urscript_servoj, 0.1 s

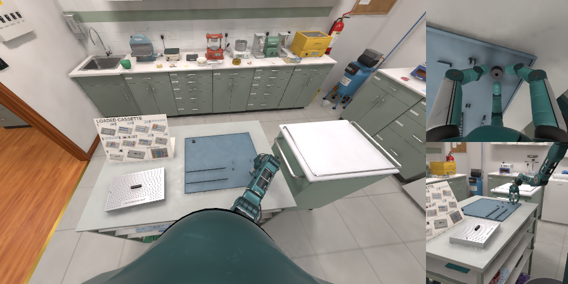R joints 34 26 67 21 -59 147, 517 -258 31, 0 0 -100, -99 11 0, 36, tips 0 -26 152, 23 13 152, -23 13 153. Torso joints 799. Base. Camera 106 2 828, 63 2 -78, 3 -100 0
servoj([0.5982, 0.4546, 1.1741, 0.3604, -1.0246, 2.5596])
rq_move(193)
set_thumb([0.000, -0.026, 0.152])
set_index([0.023, 0.013, 0.152])
set_middle([-0.023, 0.013, 0.153])
set_torso([0.799])
set_base([0.000, 0.000, 0.0000])

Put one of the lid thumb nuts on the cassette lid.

servoj([0.5981, 0.4551, 1.1430, 0.3677, -0.9943, 2.5456])
rq_move(192)
set_thumb([0.000, -0.027, 0.153])
